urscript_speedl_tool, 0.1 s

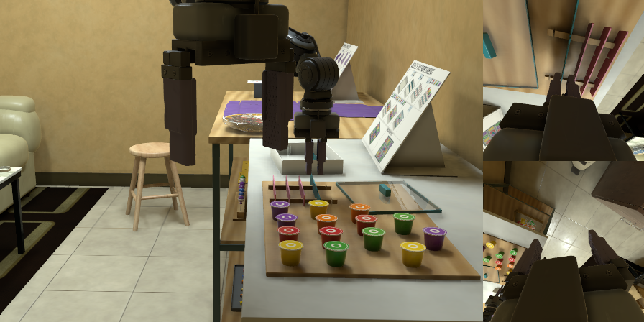R -8 111 520, 0 100 0, -80 0 -60, 94. L 165 323 1244, 0 100 0, -100 0 3, 14. Base. Camera 389, 0 24 97, 100 -1 0

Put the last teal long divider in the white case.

speedl(in_tool([0.000, 0.000, 0.000, 0.00, 0.00, 0.00]), a=5) # right
rq_move(0) # right
speedl(in_tool([0.012, 0.001, 0.056, 0.00, 0.00, 0.00]), a=5) # left
rq_move(217) # left
set_base([0.000, 0.000, 0.00])
